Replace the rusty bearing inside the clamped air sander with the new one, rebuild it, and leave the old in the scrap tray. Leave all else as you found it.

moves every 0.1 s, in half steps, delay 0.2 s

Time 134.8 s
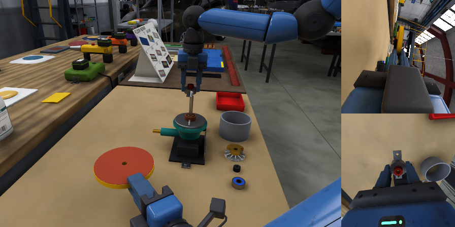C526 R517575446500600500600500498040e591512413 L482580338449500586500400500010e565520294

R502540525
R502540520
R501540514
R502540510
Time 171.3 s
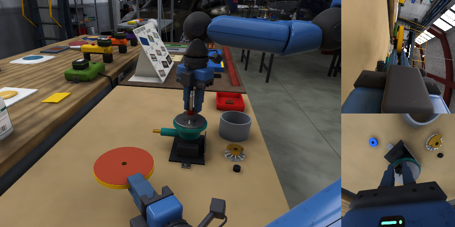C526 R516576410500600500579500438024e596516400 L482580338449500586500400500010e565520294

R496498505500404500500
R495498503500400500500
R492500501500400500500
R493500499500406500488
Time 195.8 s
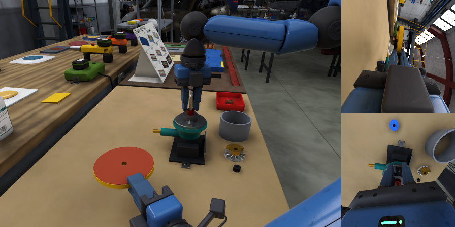C526 R515576411500600500595500530024e594515400 L482580338449500586500400500010e565520294

R498498499502482501500
R500498500
R500498500500500500494
hold
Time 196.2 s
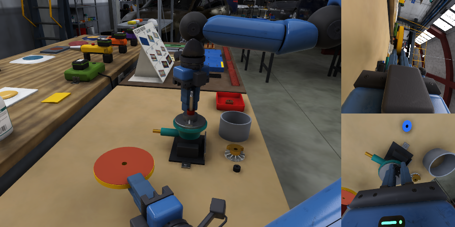C526 R514576410500600500582500557018e593515400 L483580338449500586500400500010e565520294

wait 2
R502498501500512500500
R502498501500530500500
R506498502500564500500
R509498502500596500500
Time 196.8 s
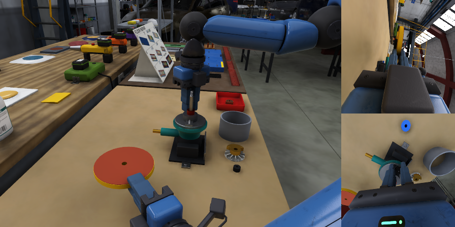C526 R514576410500600500586500551018e594515400 L482580338449500586500400500010e565520294

R510498501500608500500
R510498501500612500500
R510498498500612500500
R508498497500606500510
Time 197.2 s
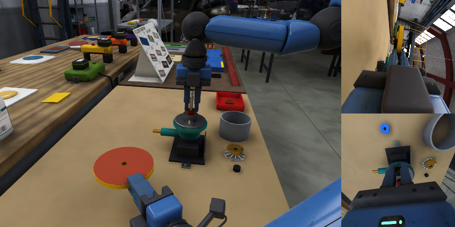C526 R516576411500600500598500481018e595516400 L482580338449500586500400500010e565520294

R505498497500576500506
R504498498500540500500
R503498500500506500500
R500500500500476500500
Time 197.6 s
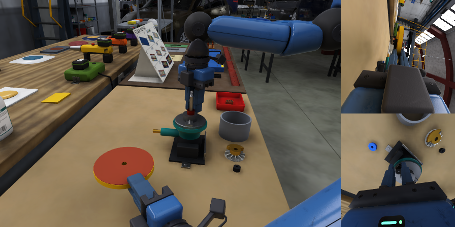C526 R517576410500600500566500424027e596516400 L482580338449500586500400500010e565520294

R496500502500438500500
R493500505500404500500
R492500503500390500500
R490500502500390500500
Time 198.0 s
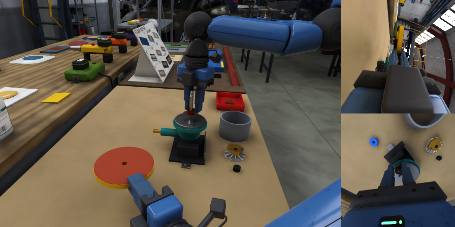C526 R517576410500600500586500448024e596516400 L483580338449500586500400500010e565520294

R490498499500388500500
R493498499500394500488
R496500499500424500500
R497500497500460500500
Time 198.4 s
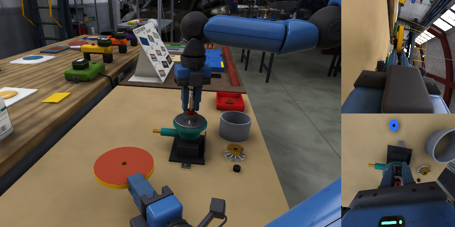C526 R515576411500600500595500530024e594515400 L482580338449500586500400500010e565520294

R501498498500494500500
R503498500500524500500
R506498502500562500500
R509498502500596500500
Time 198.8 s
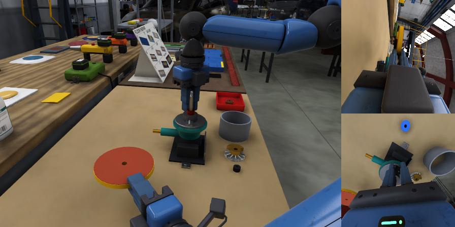C526 R514576411500600500586500550017e593515400 L482580338449500586500400500010e565520294

R510498501500610500500
R510498498500610500500
R508498497500612500500
R510498495500608500510
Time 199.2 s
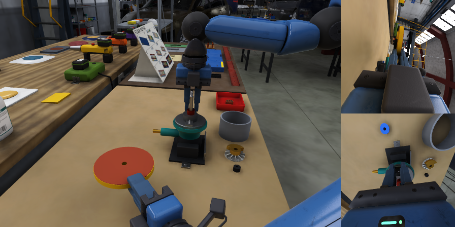C526 R516576411500600500598500481017e595516400 L482580338449500586500400500010e565520294

R505498497500576500507
R503500497500542500500
R501500498
R503500500500500500500
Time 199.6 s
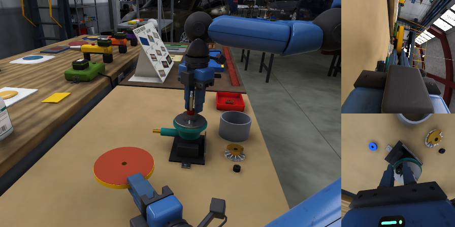C526 R517576410500600500566500425027e597517400 L482580338449500586500400500010e565520294

R500498500500492500500
R500498500500490500500
R500500500500492500500
R499500502500486500500
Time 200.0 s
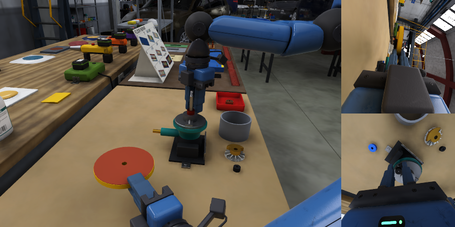C526 R517576410500600500566500425024e597517400 L482580338449500586500400500010e565520294

R496500502500454500500
R495500503500420500500
R493498502500404500500
R493498499500402500500
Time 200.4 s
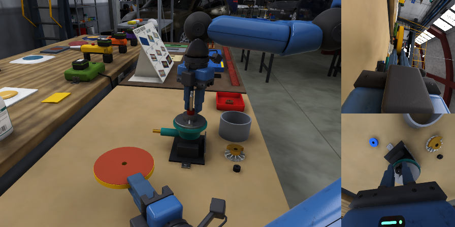C526 R517576410500600500583500445024e596516400 L482580338449500586500400500010e565520294

R494500498500400500500
R496500499500406500476
R497500497500434500500
R498498499500464500500
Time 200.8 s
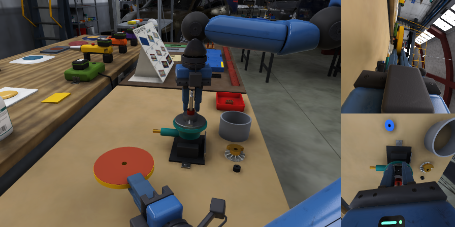C526 R515576410500600500599500517024e595516400 L482580338449500586500400500010e565520294

R500498500500484500500
hold
hold
hold
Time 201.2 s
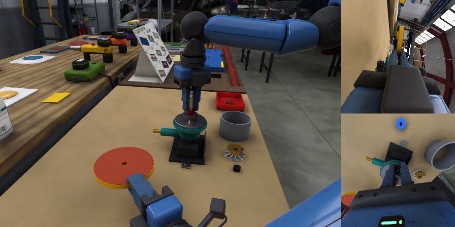C526 R515576410500600500591500541017e594515400 L482580338449500586500400500010e565520294

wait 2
R503500500500524500500
R503500500500550500500
R504500501500560500500
R504500501500562500500
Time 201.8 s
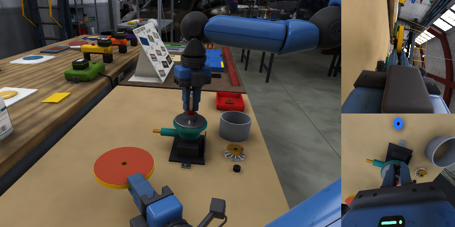C526 R515576410500600500596500529017e594516400 L482580338449500586500400500010e565520294

R504500501500562500500
R500500500500490500500
hold
hold
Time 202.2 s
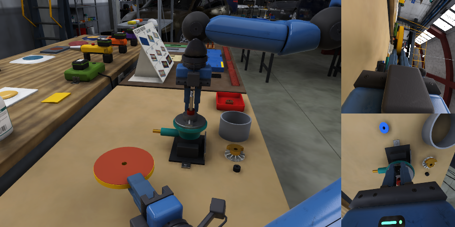C526 R516576410500600500600500491017e595516400 L482580338449500586500400500010e565520294

hold
hold
R501500498500514500500
R503500500500530500500
R503500500500538500500
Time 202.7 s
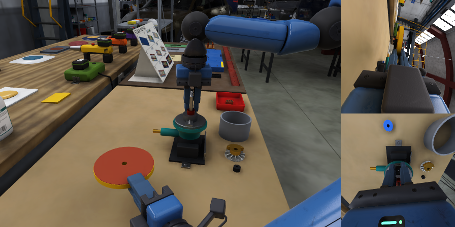C526 R515576410500600500600500503016e595516400 L482580338449500586500400500010e565520294

R503500500500536500500
R503500500500526500500
R502500501500516500510
R502500501500508500507
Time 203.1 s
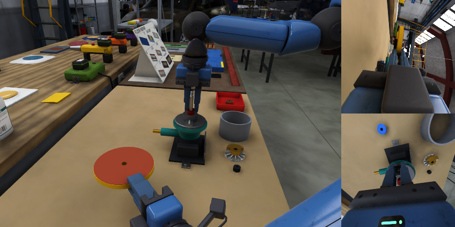C526 R516576410500600500598500480017e595516400 L482580338449500586500400500010e565520294

hold
hold
hold
hold
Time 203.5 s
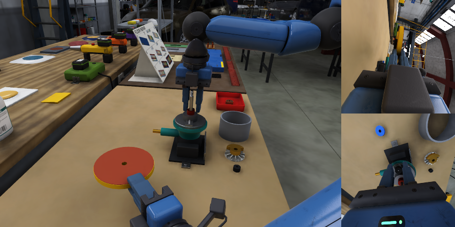C526 R516576410500600500597500475024e595516400 L482580338449500586500400500010e565520294

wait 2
R500482500
R504466498
R525460498
R549464495
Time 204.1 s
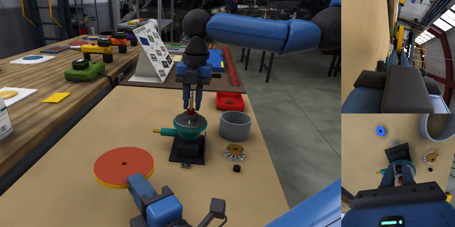C526 R516574410500600500597500475024e595516400 L482580338449500586500400500010e565520294

R565482482
R574506463500498500500
R562524443500494500500
R544532427500492500500
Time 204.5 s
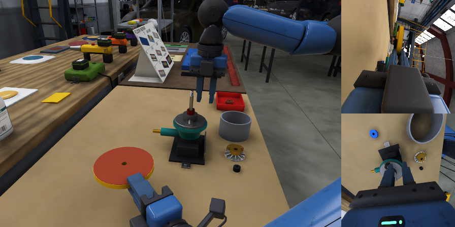C526 R527568407500600500597500475024e604519399 L482580338449500586500400500010e565520294

R535536419501492498500
R533536418500492497500
R532538419498492499500
R531542424499492502500
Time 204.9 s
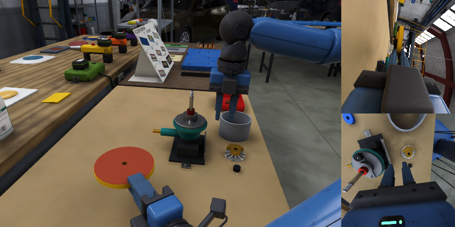C526 R537575391500600501598500481024e616522395 L483580338449500586500400500010e565520294

R525548437499494502500
R520554454
R512546474498498499500
R503532490
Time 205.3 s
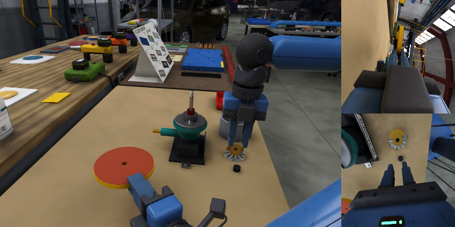C526 R543586375500600501599500486024e621522394 L483580338449500586500400500010e565520294

R498516499
R500504500
hold
hold
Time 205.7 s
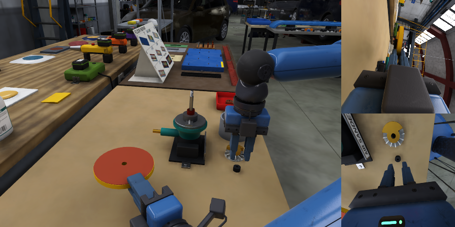C526 R544592373500600500599500486024e621522393 L482580338449500586500400500010e565520294

hold
R500514500
R500530500
R500538500
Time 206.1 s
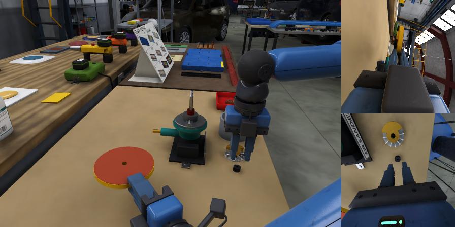C526 R544592373500600500599500486024e621522393 L483580338449500586500400500010e565520294

R502540501
R502532501499502502500
R500520500
R500508500
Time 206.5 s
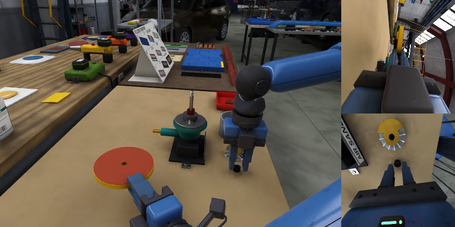C526 R544601373500600500599500486024e619522393 L482580338449500586500400500010e565520294

R500502500500500500476
hold
R500500500
hold
R500500500
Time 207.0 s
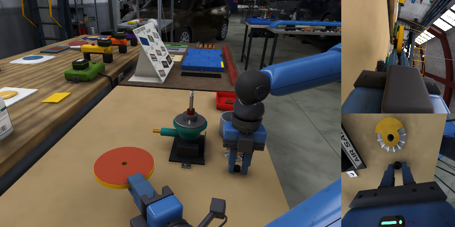C526 R544603373500600500599500486024e619522393 L483580338449500586500400500010e565520294

hold
hold
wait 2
R500482500
R500462500
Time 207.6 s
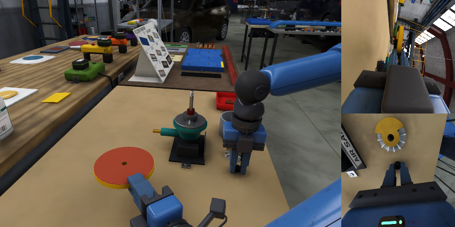C526 R544603373500600500599500486016e619522393 L483580338449500586500400500010e565520294

R497438503
R492418506500496500500
R480414512501484498500
R466420518501470498500
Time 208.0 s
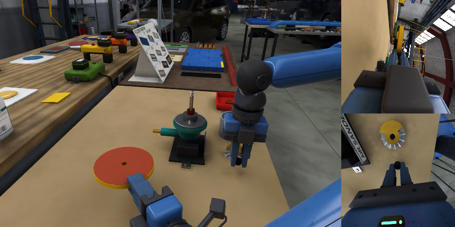C526 R544595373500600499599500486016e620522393 L482580338449500586500400500010e565520294

R452430525500454500500
R442440532500444500500
R436452535500444500500
R435466536502450501500
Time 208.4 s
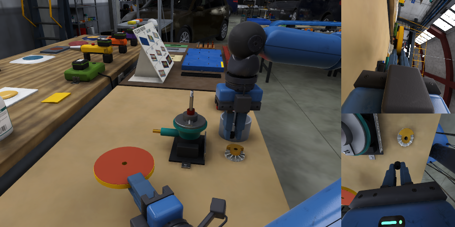C526 R537577377500600499600500508016e615522393 L483580338449500586500400500010e565520294

R434484538502470501500
R435500536
R447508528
R463508519
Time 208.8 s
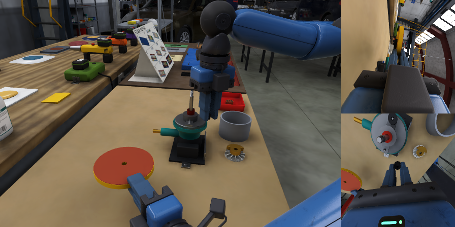C526 R522569385500600500591500542016e601518393 L482580338449500586500400500010e565520294

R484504510
hold
hold
R501498498
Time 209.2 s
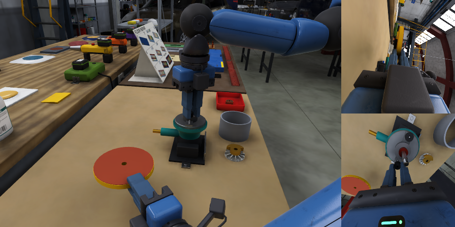C526 R513571390500600500591500542016e594515394 L482580338449500586500400500010e565520294

hold
hold
hold
R498500499
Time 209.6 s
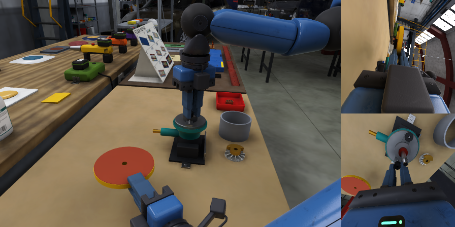C526 R514571390499600500591501542016e594515394 L483580338449500586500400500010e565520294

hold
hold
hold
R503506500
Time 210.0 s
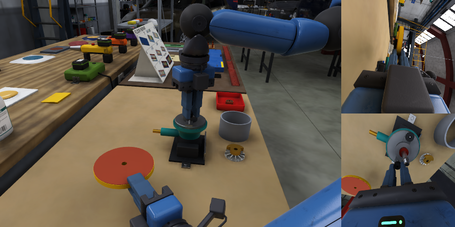C526 R513571390500600500591500542016e593515394 L482580338449500586500400500010e565520294

R504512501
R503514500
R500512500
R500510500
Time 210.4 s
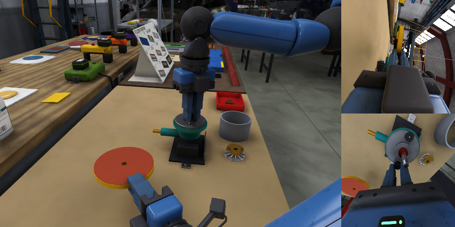C526 R514573390500600500591500542016e594516394 L482580338449500586500400500010e565520294

R502508501
R502508501
R500508500
R501506498
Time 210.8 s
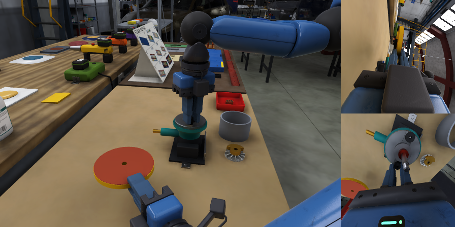C526 R514575390500600500591500542016e594516394 L482580338449500586500400500010e565520294

hold
hold
R500502500500510500500
R498502499500522500500
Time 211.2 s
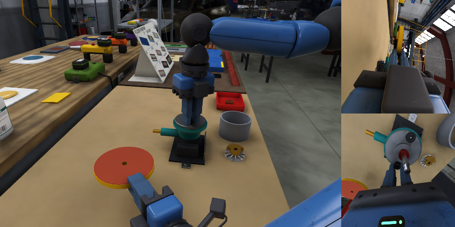C526 R514576390500600500591500542016e594515394 L483580338449500586500400500010e565520294

R497502497500548500500
R496502499500574500500
R496502499500584500500
R494502500500586500500
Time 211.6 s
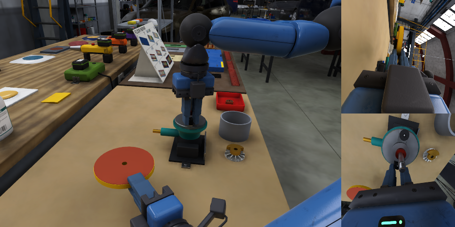C526 R513576390500600500599500516016e593515394 L483580338449500586500400500010e565520294

R494502500500586500500
R496502502500582500510
R497502500498560499508
R500502500498532499500
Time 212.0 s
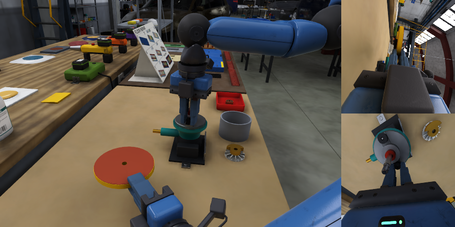C526 R512576390500600500588500453016e592515394 L483580338449500586500400500010e565520294

R500502500500504500500
R501502498500478500500
R503498497500444500500
R505498497500416500500
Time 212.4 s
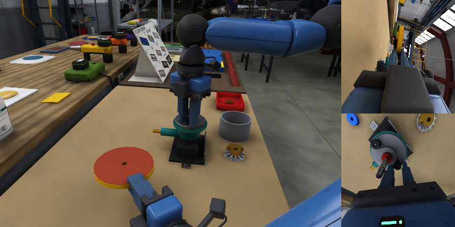C526 R512576390500600500579500439024e592515394 L482580338449500586500400500010e565520294

R507500495500404500500
R508500497500402500500
R508500499500402500500
R508500499500408500488
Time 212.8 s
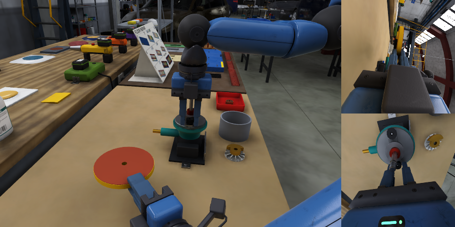C526 R513576389500600500600500498024e592515394 L482580338449500586500400500010e565520294

R506498500500434500500
R503498500500464500500
R502500501500496500500
R497500500500524500500
